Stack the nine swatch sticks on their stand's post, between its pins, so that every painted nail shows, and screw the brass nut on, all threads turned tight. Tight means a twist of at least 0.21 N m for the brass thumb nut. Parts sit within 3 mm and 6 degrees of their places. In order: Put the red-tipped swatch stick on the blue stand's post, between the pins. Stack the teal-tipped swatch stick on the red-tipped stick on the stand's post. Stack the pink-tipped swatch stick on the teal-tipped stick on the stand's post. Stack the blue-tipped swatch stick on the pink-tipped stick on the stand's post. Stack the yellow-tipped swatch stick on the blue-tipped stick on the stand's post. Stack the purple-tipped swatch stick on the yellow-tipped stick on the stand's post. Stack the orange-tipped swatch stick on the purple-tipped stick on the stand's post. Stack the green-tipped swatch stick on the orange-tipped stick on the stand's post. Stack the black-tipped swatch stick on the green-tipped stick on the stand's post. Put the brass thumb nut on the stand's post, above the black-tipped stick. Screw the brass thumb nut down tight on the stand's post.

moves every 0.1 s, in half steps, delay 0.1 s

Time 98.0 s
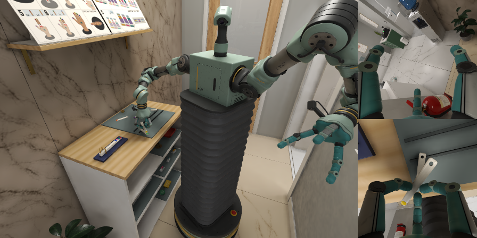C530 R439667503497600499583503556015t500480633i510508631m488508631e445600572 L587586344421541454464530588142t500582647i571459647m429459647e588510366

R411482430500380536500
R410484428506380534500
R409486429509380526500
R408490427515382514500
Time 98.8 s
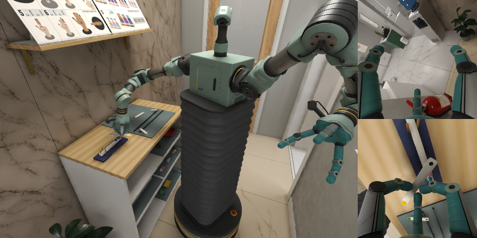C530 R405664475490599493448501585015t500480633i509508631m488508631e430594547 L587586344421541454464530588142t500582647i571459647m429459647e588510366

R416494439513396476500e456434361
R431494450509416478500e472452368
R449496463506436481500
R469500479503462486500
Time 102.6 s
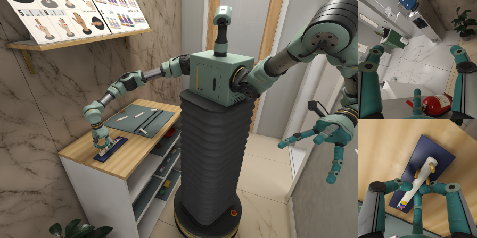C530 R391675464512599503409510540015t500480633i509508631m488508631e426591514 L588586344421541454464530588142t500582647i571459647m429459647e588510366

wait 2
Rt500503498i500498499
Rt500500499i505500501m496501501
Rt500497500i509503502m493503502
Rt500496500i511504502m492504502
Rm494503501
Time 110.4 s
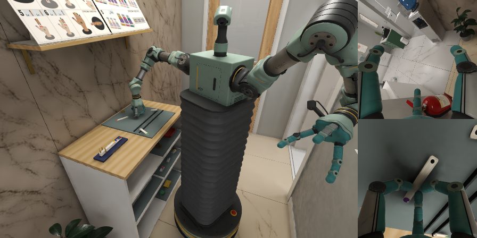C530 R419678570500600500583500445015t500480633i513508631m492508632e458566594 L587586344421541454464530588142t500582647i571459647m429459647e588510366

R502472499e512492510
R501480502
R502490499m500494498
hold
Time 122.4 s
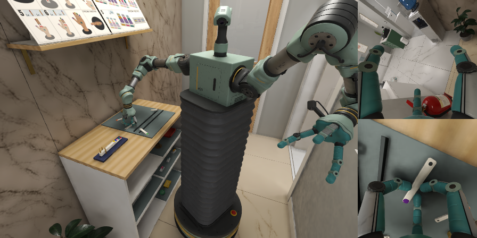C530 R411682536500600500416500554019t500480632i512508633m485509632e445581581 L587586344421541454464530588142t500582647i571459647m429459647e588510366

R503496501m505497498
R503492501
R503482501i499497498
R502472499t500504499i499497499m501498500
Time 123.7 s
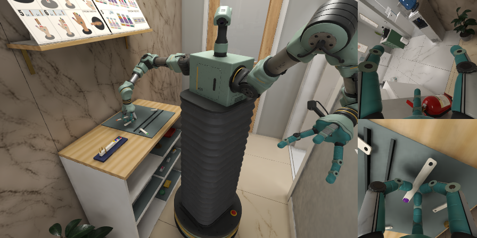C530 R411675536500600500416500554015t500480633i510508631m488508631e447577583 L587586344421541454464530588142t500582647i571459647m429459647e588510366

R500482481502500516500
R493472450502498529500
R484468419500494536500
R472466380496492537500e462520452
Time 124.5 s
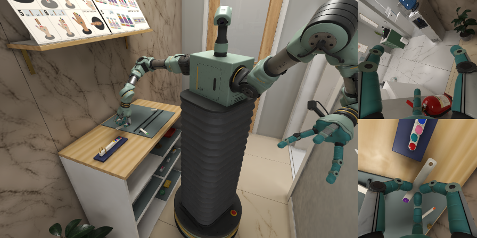C530 R402666504473596495415479549015t500480633i510508631m488508631e437582569 L587586344421541454464530588142t500582647i571459647m429459647e588510366

R455482340493488481500
R456486348500488470500
R459492357505490462500
R466494381510490456500
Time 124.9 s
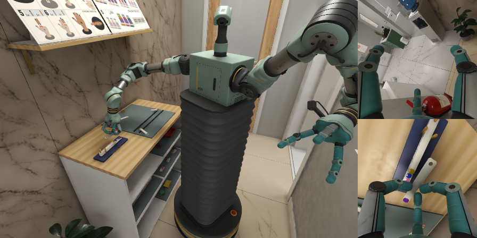C530 R394664477488599493410492543015t500480633i510508631m489508631e427585544 L587586344421541454464530588142t500582647i571459647m429459647e588510366

R475496407512494455500
R485496442511496466500
R494498470507498478500
R500502494
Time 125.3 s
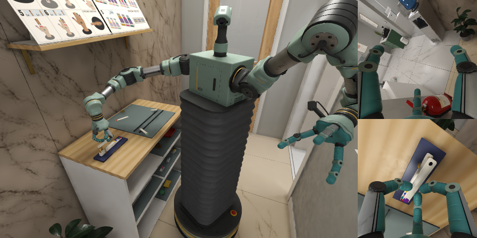C530 R391664464512599500409511540015t500480633i510508631m489508631e424586520 L587587343421541454464530588142t500582647i571459647m429459647e588510366

R499502504
hold
R499500504
R501500502
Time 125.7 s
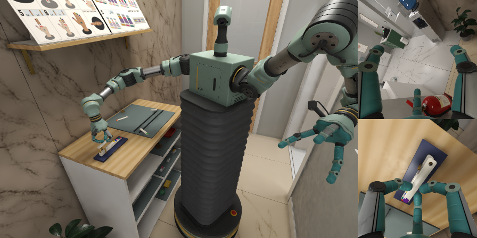C530 R391665464512599500409511540015t500480633i510508631m489508631e424586519 L588586344421541454464530588142t500582647i571459647m429459647e588510366

hold
hold
hold
hold
hold
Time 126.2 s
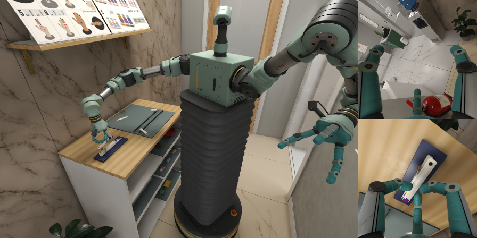C530 R391665464512599500409511540015t500480633i510508631m489508631e424586519 L588587343421541454464530588142t500582647i571459647m429459647e588510366

hold
hold
R501498504
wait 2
R501502504
R501504504
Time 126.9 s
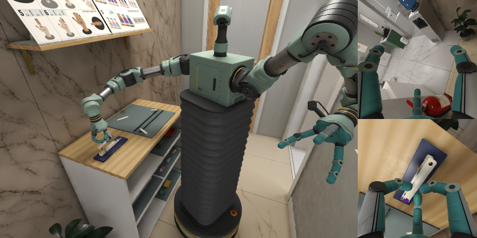C530 R391665464512599500409511540015t500480633i510508631m489508631e424586519 L588587344421541454464530588142t500582647i571459647m429459647e588510366

R501508502497500499500
R501508502
R503508501
R503506503
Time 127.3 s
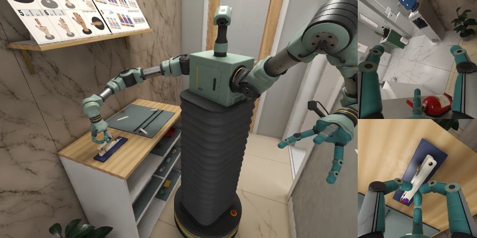C530 R391667464513599499409512540015t500480633i510508631m489508631e424587519 L588586344421541454464530588142t500582647i571459647m429459647e588510366

R503504501
hold
R501498502
hold
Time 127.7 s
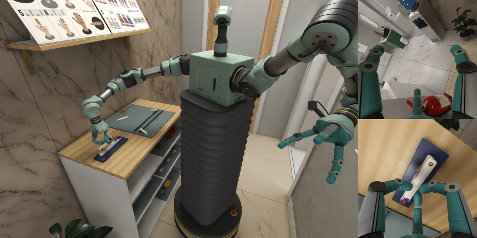C530 R391668464513599499409512540015t500480633i510508631m489508631e425588519 L588586344421541454464530588142t500582647i571459647m429459647e588510366

hold
R501500502503500501500
R501506502504500501500
R501512502
R501518502
R503522501
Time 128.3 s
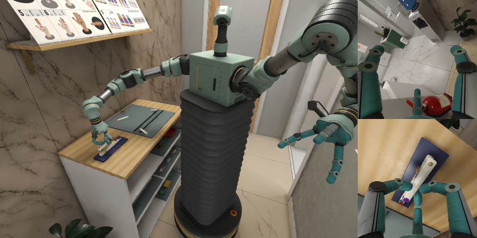C530 R391670464512599501409511540015t500480633i510507631m489508631e425589517 L588587343421541454464530588142t500582647i571459647m429459647e588510366

R503522501
R503518503t500505498i498497499m502498499
R503512503
hold
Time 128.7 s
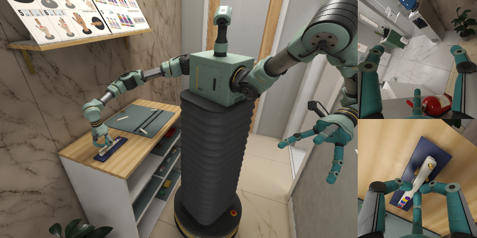C530 R391674464512599501409511540013t500481633i510508632m490506630e425591516 L588586344421541454464530588142t500582647i571459647m429459647e588510366

hold
R501498502
Ri498495498
hold
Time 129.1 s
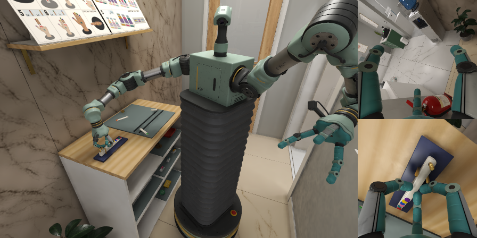C530 R391674464512599501409511540012t500482633i510509632m491505630e426591516 L588586344421541454464530588142t500582647i571459647m429459647e588510366

hold
Rt500503498i499496498
Rt500501499i500499499
Rt500499500i501500500m499500500
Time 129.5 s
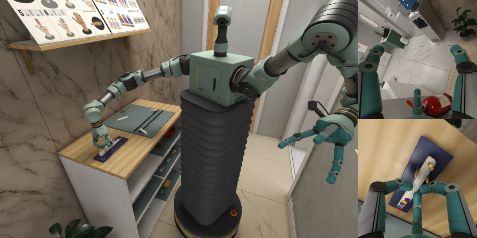C530 R391674464512599501409511540012t500481633i509508632m491505630e426591516 L588587344421541454464530588142t500582647i571459647m429459647e588510366

Rt500498500i502501500m498501500
Rt500496500i503502500m496502500
Rt500493500i509505501m492505501
Rt500496500i509503501m492505502
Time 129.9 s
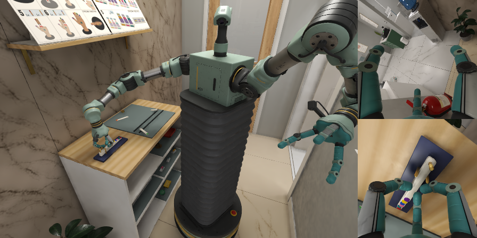C530 R391674464512599501409511540017t500479633i511510632m488507630e426591516 L588586344421541454464530588142t500582647i571459647m429459647e588510366

Rt500499500m493504502
Rt500501499
hold
R501496504m499501501
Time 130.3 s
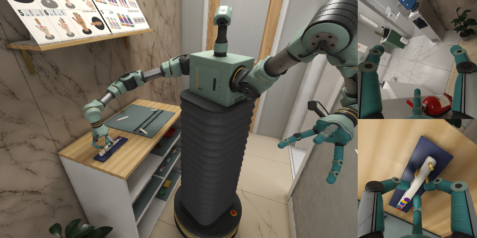C530 R391674464512599501409511540030t500476633i520512633m481511632e426591516 L588586344421541454464530588142t500582647i571459647m429459647e588510366

R501488504
R503478508499504503500
R502464518498518507500
R502458535498536513500
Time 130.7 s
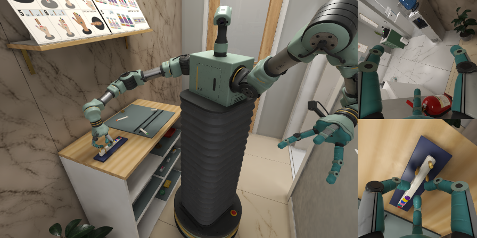C530 R391671465511599501410510543031t500476632i520512633m480512633e425590519 L587587343421541454464530588142t500582647i571459647m429459647e588510366

R501462557497562520500
R500474577494584524500
R500484594490600525500
R500490600486610526500
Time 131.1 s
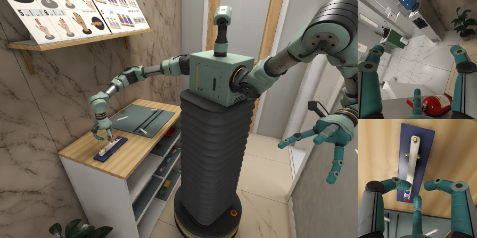C530 R390666476497600496436501577031t500476632i520512633m480512633e426587538 L588586344421541454464530588142t500582647i571459647m429459647e588510366

R499492603484614525500
R500496602481616524500
R500498602479616518500
R500498602478616514500
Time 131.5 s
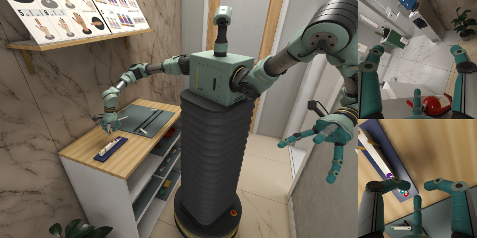C530 R389666496477597494506507600031t500476632i520512633m480512633e432587558 L587586344421541454464530588142t500582647i571459647m429459647e588510366

R499500603476614509500
R497502603475614507500
R496504601474614503500
R496504601475614501500
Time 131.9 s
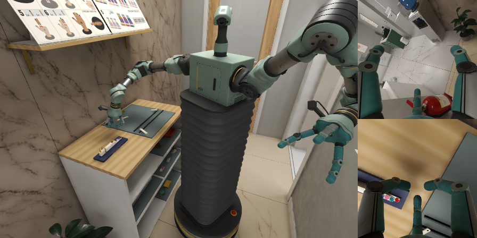C530 R388666513471596498566522572031t500476632i520512633m480512633e439586570 L587586344421541454464530588142t500582647i571459647m429459647e588510366

R496506601475614496500
R497508603476614494500
R496512601476614487500
R494512602478614485500
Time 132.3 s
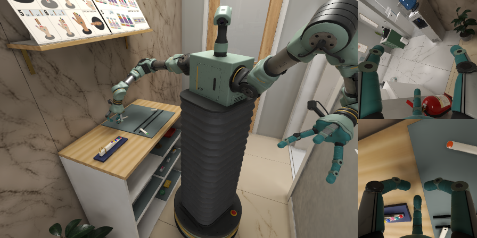C530 R388668529475597502595525519031t500476632i520512633m480512633e444583578 L587586344421541454464530588142t500582647i571459647m429459647e588510366

R494512602479614482500
R494514602480612480500
R495514598482608479500
R496516589484600480500
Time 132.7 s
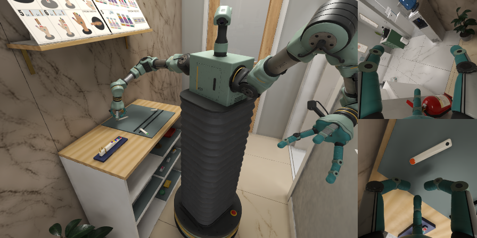C530 R387671546488599502587512453031t500476632i520512633m480512633e446582581 L587586344421541454464530588142t500582647i571459647m429459647e588510366

R496516567489578483500
R498518547495556485500
R501518525496530489500
R502518512
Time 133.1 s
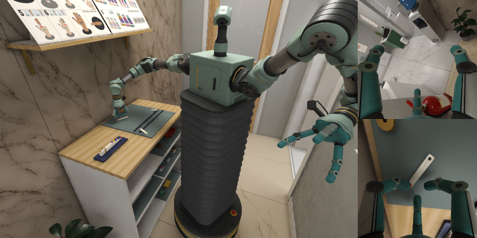C530 R386675556499600500563501423031t500476632i520512633m480512633e446584580 L587586344421541454464530588142t500582647i571459647m429459647e588510366

R502512506499504498500
R503506501
hold
hold
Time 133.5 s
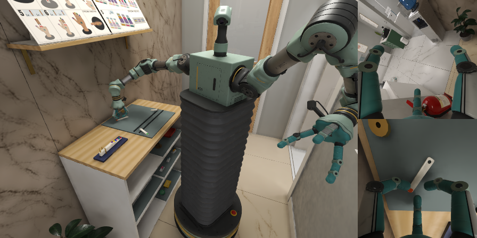C530 R386677556500600500562500421031t500476632i520512633m480512633e445586579 L587586344421541454464530588142t500582647i571459647m429459647e588510366

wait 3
R502498499
hold
hold
R502506499
R503516497501500497500
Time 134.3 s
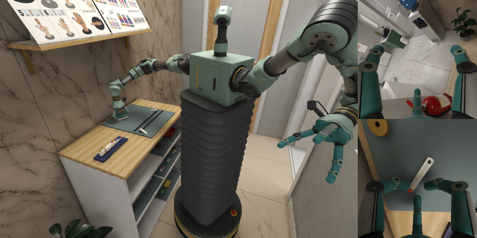C530 R386677556500600500562500421031t500476632i520512633m480512633e445586579 L587586344421541454464530588142t500582647i571459647m429459647e588510366

R503526497
R502526499
R503520501
R503512501
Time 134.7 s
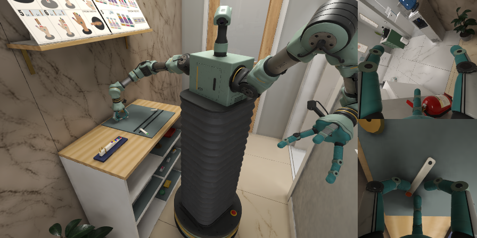C530 R386682556501600500562500421031t500476632i520512633m480512633e444589577 L587586344421541454464530588142t500582647i571459647m429459647e588510366

hold
R502500499
hold
Rt500504500i497497500m504498500
Rt500505500i496497500m504497500
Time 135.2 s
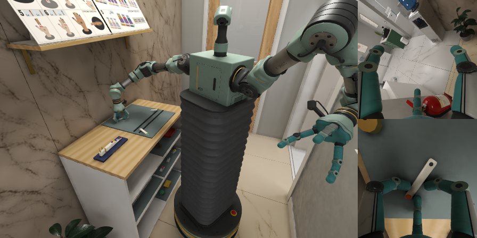C530 R386682556501600500562500421028t500478632i519511633m481511633e444590576 L587586344421541454464530588142t500582647i571459647m429459647e588510366

Rt500505500i496497500m504497500
Rt500504500i495497500m504497500
Rt500501500i495497500m504497500
Rt500498500i500499500m505497500
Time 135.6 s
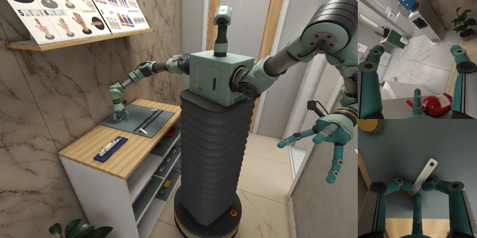C530 R386682556501600500562500421020t500481633i514509633m485509633e444589576 L587586344421541454464530588142t500582647i571459647m429459647e588510366

Ri501500499m505497499
Rt500501500i498499499m501499499
Rt500504498i495497497m503498497
Rt500505498i494497497
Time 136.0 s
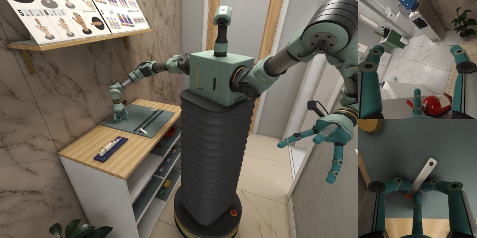C530 R386682556501600500562500421017t500480632i512508632m488508632e444590576 L587586344421541454464530588142t500582647i571459647m429459647e588510366

Rm503497497
R503494501i497497498m502497498
R503488501i499496499
R503476501
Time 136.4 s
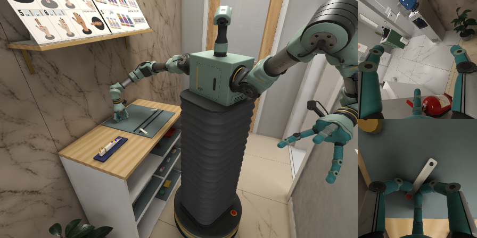C530 R386682556501600500562500421015t500480633i510508631m489508632e444589577 L587586344421541454464530588142t500582647i571459647m429459647e588510366

R502466499i498497498
R502462499
R503464501
R502472499
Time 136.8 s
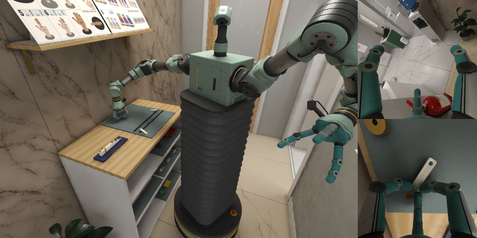C530 R386676556501600500562500422014t500480633i510508631m490508631e445586578 L587586344421541454464530588142t500582647i571459647m429459647e588510366

R503480501
hold
hold
hold
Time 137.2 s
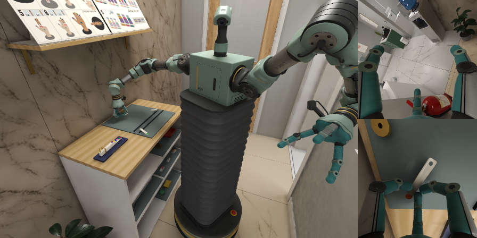C530 R386675556501600500562500421014t500480633i510508631m490508631e445585579 L587586344421541454464530588142t500582647i571459647m429459647e588510366

R502492495501496504500
R504488488501486508500
R506482468503464514500
R507480449506440517500
R509476425509416520500
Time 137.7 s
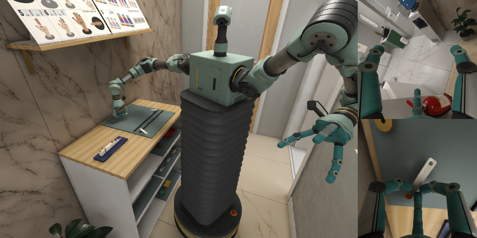C530 R386673551494600502575505434014t500480633i510508631m490508631e446583581 L587586344421541454464530588142t500582647i571459647m429459647e588510366

R510476409513398523500
R510476399515386524500
R511476394520380525500
R510476392521380524500e481504477
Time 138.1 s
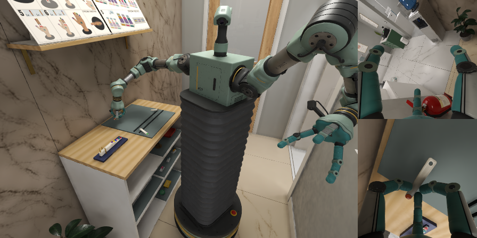C530 R387669535479598501597521492014t500480633i510508631m490508631e445583580 L587586344421541454464530588142t500582647i571459647m429459647e588510366

R509478395523382522500e480510473
R507480395522384515500e475512465
R510482397525384510500
R508484397526382508500
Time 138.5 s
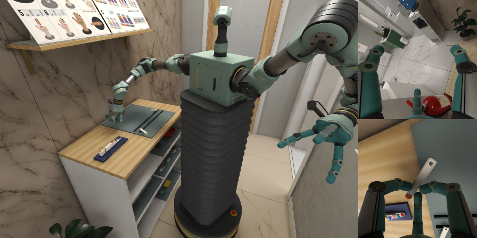C530 R388666519470595497581527552014t500480633i510508631m490508631e441584575 L587586344421541454464530588142t500582647i571459647m429459647e588510366

R507486395525382506500
R507488395526382501500
R505488396525382499500
R505492396523380494500
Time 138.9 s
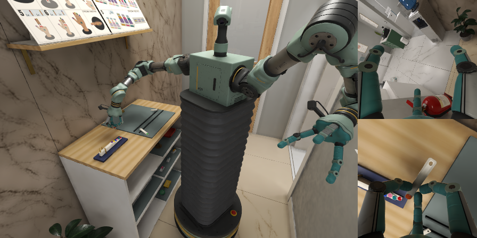C530 R389664501472595491526517595014t500480633i510508631m490508631e436587565 L587586344421541454464530588142t500582647i571459647m429459647e588510366

R505492396522380490500
R505494394521380486500
R505494394520380484500
R504496399515382484500
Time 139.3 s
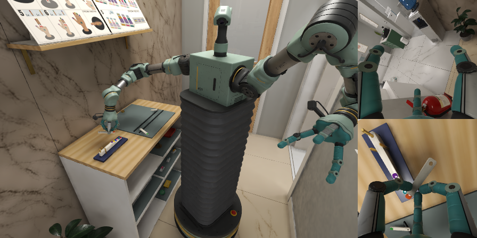C530 R390664482486598488458505591014t500480633i509508631m490508631e428587548 L587586344421541454464530588142t500582647i571459647m429459647e588510366

R504496405513388483500
R503498425508408482500
R503500444505432485500
R502504470503460490500
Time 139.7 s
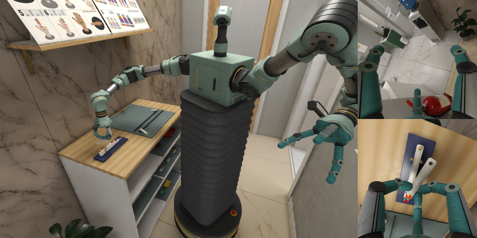C530 R391664467503600492414507550014t500480633i509508631m490508631e424586528 L587587343421541454464530588142t500582647i571459647m429459647e588510366

R502506487
R502506499501494497500
R503506501
hold
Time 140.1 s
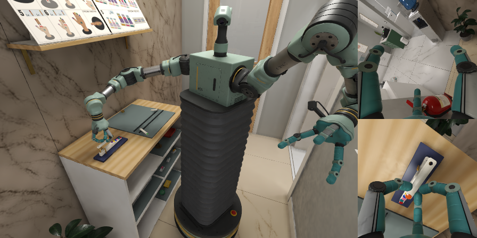C530 R391665464508600494408509538014t500480633i509508631m490508631e424587524 L588586344421541454464530588142t500582647i571459647m429459647e588510366

R501500502
hold
hold
hold
hold
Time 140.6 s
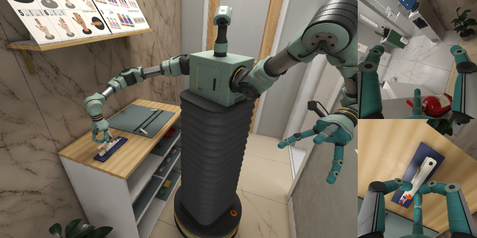C530 R391665464508600494408509539014t500480633i509508631m490508631e424587524 L588586344421541454464530588142t500582647i571459647m429459647e588510366

hold
R501498504
R502498506
hold
R501498504
hold
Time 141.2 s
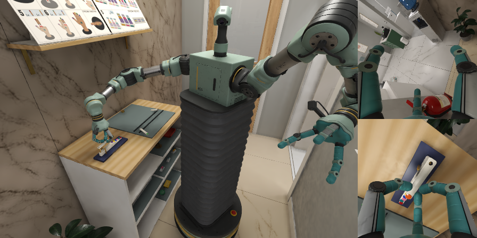C530 R391665464508600494408509539014t500480633i509508631m490508631e424587525 L588586344421541454464530588142t500582647i571459647m429459647e588510366

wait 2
R501500502502498499500
R501502504504498501500
R501504504
R503506501
R503508501
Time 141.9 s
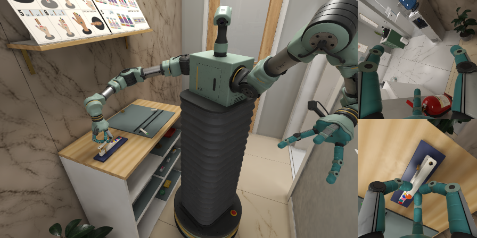C530 R391666464508600496408509538014t500480633i509508631m490508631e424587523 L588586344421541454464530588142t500582647i571459647m429459647e588510366

R503508501
hold
R501500502
hold
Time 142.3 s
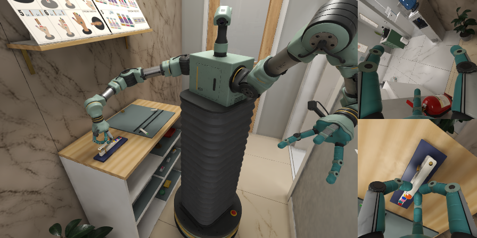C530 R391668464508600496408508538014t500480633i509508631m490508631e425588523 L588586344421541454464530588142t500582647i571459647m429459647e588510366

hold
R503502501500502500500
R503508501
R503518501
R501526502
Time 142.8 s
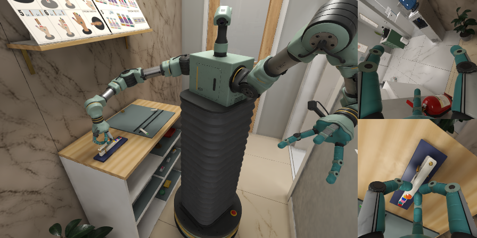C530 R391669464508600496408508539014t500480633i509508631m490508631e425589522 L588586344421541454464530588142t500582647i571459647m429459647e588510366

R501524504
R501516504
R501506502
hold
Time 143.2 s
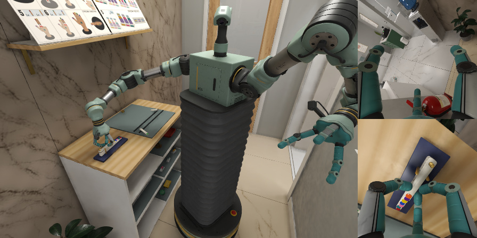C530 R391673464508600496408509539013t500480633i509507630m490508631e425591521 L588586344421541454464530588142t500582647i571459647m429459647e588510366

hold
hold
Rt500503498i501498500m500498499
Rt500500499i505501502m496501501
